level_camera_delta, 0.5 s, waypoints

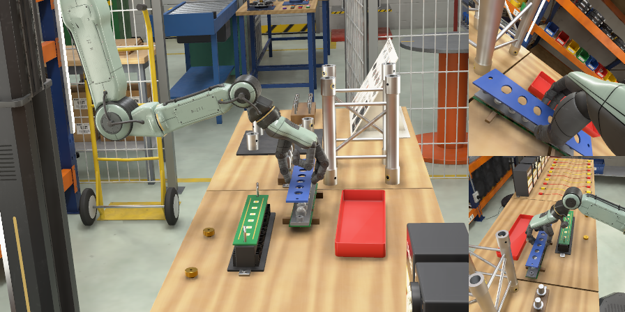R 133 642 1857, 3 100 0, 99 -3 -16, 46, tips 19 22 149, 31 87 150, 8 88 150, -13 50 71. Camera 736, -2 30 95, 100 6 0

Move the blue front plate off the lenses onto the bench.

R426471429500500500485t502526494i499487498m499487496r500501497
